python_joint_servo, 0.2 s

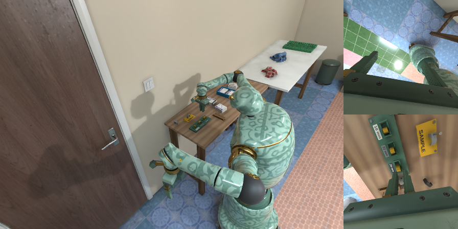R joints 118 61 -108 109 -115 101 -53, 481 -314 116, -1 0 -100, 92 -38 -1, 13. L joints 33 130 -12 111 164 -108 43, 333 463 309, 0 0 -100, 0 -100 0, 110. Torso joints 254. Base. Camera 71 841 1083, 41 -66 -63, -89 -44 -11
right.servo_j([2.056, 1.062, -1.893, 1.895, -2.004, 1.767, -0.923])
right.gripper.move(0.013)
left.servo_j([0.576, 2.276, -0.213, 1.943, 2.862, -1.878, 0.751])
left.gripper.move(0.110)
torso.move(0.254)
base.move(0.000, 0.000, 0.000)

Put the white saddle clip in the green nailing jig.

right.servo_j([2.055, 1.065, -1.893, 1.895, -2.003, 1.765, -0.925])
right.gripper.move(0.000)
left.servo_j([0.575, 2.278, -0.210, 1.945, 2.863, -1.877, 0.753])
base.move(0.004, 0.039, 0.023)
